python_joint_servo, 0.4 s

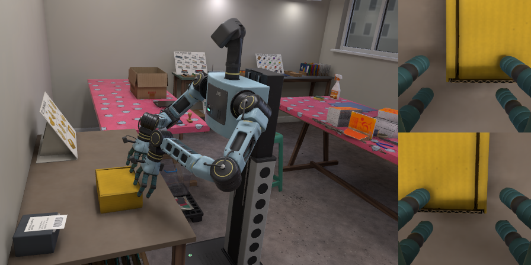R joints 31 30 -52 115 29 -95 147, 451 -100 79, 33 4 -94, 1 -100 -4, 65, tips 18 -40 132, 19 41 131, -19 41 131, -19 -42 131. L joints 41 35 -63 114 -144 90 -27, 457 96 79, 33 -4 -94, -2 -100 3, 65, tips 19 41 131, 19 -41 131, -19 -41 131, -19 41 131. Torso joints 692. Base. Camera 704 1200 729, -37 -86 -34, -93 37 6
right.servo_j([0.537, 0.530, -0.905, 2.015, 0.502, -1.661, 2.570])
right.gripper.move(0.065)
right.move_thumb(0.018, -0.040, 0.132)
right.move_index(0.019, 0.041, 0.131)
right.move_middle(-0.019, 0.041, 0.131)
right.move_ring(-0.019, -0.042, 0.131)
left.servo_j([0.720, 0.603, -1.091, 1.985, -2.515, 1.574, -0.463])
left.gripper.move(0.065)
left.move_thumb(0.019, 0.041, 0.131)
left.move_index(0.019, -0.041, 0.131)
left.move_middle(-0.019, -0.041, 0.131)
left.move_ring(-0.019, 0.041, 0.131)
torso.move(0.692)
base.move(0.000, 0.000, 0.000)

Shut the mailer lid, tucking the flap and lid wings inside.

right.servo_j([0.547, 0.536, -0.890, 2.035, 0.518, -1.690, 2.569])
right.gripper.move(0.035)
right.move_thumb(0.018, -0.025, 0.128)
right.move_index(0.019, 0.016, 0.127)
right.move_middle(-0.019, 0.016, 0.127)
right.move_ring(-0.019, -0.017, 0.127)
left.servo_j([0.746, 0.631, -1.050, 2.071, -2.466, 1.648, -0.438])
left.gripper.move(0.043)
left.move_thumb(0.019, 0.029, 0.130)
left.move_index(0.019, -0.023, 0.129)
left.move_middle(-0.019, -0.023, 0.129)
left.move_ring(-0.019, 0.023, 0.129)
